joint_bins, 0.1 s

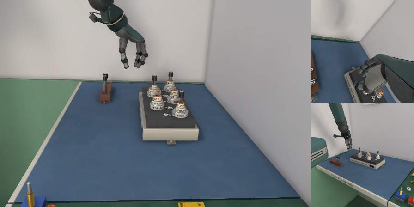R joints -5 53 99 -9 0, 661 73 147, 0 0 -100, 100 10 0, 25, tips 14 27 125, 24 67 125, 7 67 125. Torso joints 797. Camera 284 -807 356, 45 83 -34, 89 -46 5

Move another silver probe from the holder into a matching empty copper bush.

121 128 132 125 128 66 128 128 128 128 128 128 128 128 128 128
